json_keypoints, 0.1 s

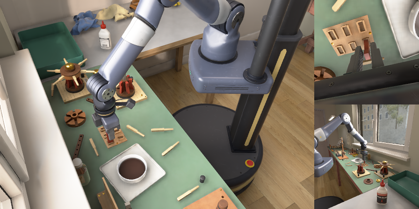R 474 361 55, 0 0 -100, -51 86 0, 18. Base. Camera 302 968 833, 1 -70 -72, -100 -2 1
{"arm": {"points": [474.1, 360.5, 175.1, 483.7, 344.2, 55.1, 464.3, 377.1, 55.1]}, "base": [0.0, 0.0, 0.000]}

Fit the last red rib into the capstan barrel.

{"arm": {"points": [474.0, 360.5, 175.2, 479.1, 352.0, 55.1, 468.9, 369.3, 55.2]}, "base": [0.0, 0.1, 0.000]}
